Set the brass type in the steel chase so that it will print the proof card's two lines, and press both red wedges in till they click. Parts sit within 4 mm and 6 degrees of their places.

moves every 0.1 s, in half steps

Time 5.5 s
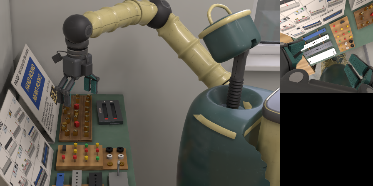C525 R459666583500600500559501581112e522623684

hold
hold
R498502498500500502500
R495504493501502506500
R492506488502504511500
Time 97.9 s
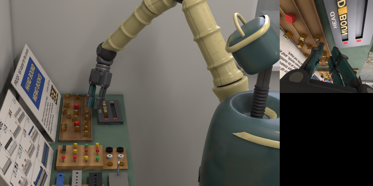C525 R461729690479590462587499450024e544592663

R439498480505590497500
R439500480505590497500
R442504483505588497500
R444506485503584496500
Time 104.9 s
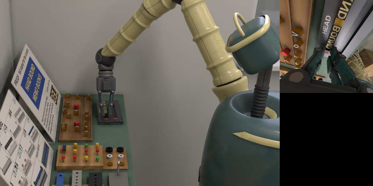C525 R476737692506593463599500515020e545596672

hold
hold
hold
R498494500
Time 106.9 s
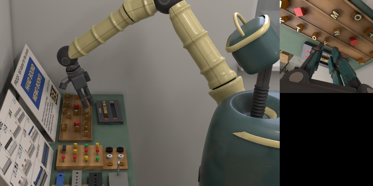C525 R454729698533593513460501592024e531606673

R455506510500418502500
R466508508500440502500
R479510502502462502500
R490508500502482502500
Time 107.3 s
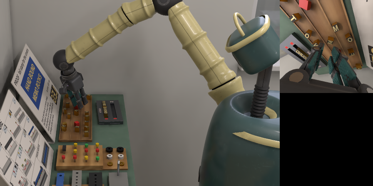C525 R446731700523593527423501564024e530607676

hold
R502500500500500500500
hold
R500500498
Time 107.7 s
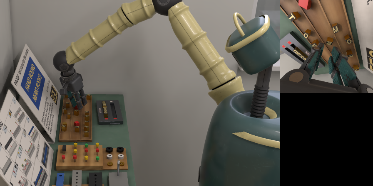C525 R446732700522593528422500562024e530607676

R500508500
R502516500
R500520500
R500518500
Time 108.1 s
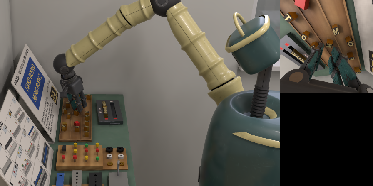C525 R446735700522593528422500562024e529609676

R500510500
R500504500500500500476
hold
R500500498
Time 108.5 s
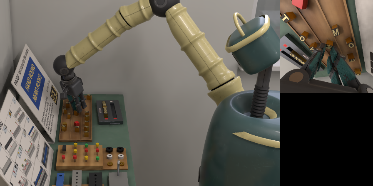C525 R446736700522593528422500562016e528609676

hold
hold
R500492500
R500482500
R500470498
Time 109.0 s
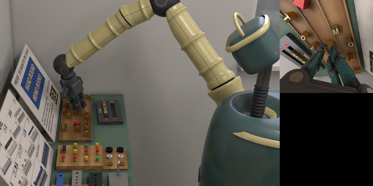C525 R446735700522593528422501562016e529609676

R502462498500502500500
R508466501500512500500
R517476507498526500500e512496510
R534484517494552497500
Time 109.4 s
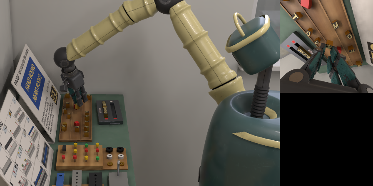C525 R448728701525594525428501569016e532606676

R548488523493574495500
R556492527493588495500
R558496525493594497500
R558498527490596498500
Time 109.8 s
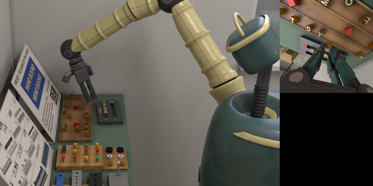C525 R459726706535593500483507598016e536606681

R558498527490596498500e548496546
R556500527492598500500
R554502527491596502500
R550504526493596505500
